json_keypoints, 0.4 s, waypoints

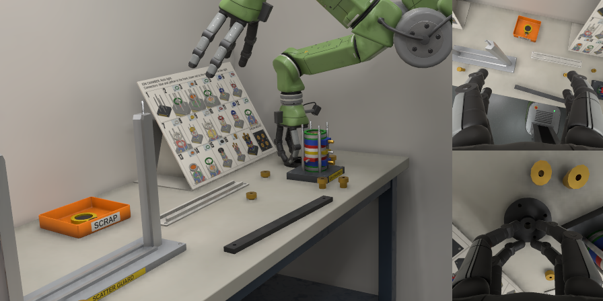R 610 -213 20, 0 0 -100, -89 46 0, 22, tips 19 -18 146, 18 20 146, -18 12 144, -18 -12 144. L 469 321 348, 47 8 -88, 17 -98 0, 126, tips 18 74 147, 18 -74 147, -18 -74 147, -18 74 147. Base. Camera -234 1352 478, 55 -80 -23, -83 -55 -5
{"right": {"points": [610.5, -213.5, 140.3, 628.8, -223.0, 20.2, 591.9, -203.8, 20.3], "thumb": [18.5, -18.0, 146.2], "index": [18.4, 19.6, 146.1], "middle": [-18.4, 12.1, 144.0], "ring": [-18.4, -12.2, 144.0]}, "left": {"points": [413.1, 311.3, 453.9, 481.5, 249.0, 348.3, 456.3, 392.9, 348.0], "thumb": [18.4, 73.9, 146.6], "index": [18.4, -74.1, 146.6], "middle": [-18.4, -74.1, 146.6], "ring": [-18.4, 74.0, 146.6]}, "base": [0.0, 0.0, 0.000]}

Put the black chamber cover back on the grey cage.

{"right": {"points": [609.6, -214.2, 154.3, 621.6, -220.2, 34.4, 598.9, -207.5, 34.3], "thumb": [18.5, -7.3, 143.3], "index": [18.4, 5.7, 142.1], "middle": [-18.4, 4.9, 141.7], "ring": [-18.4, -5.2, 141.7]}, "left": {"points": [412.9, 311.1, 454.1, 481.4, 248.8, 348.5, 456.1, 392.7, 348.3], "thumb": [18.4, 74.0, 146.6], "ring": [-18.4, 74.1, 146.5]}, "base": [0.0, -0.1, 0.000]}
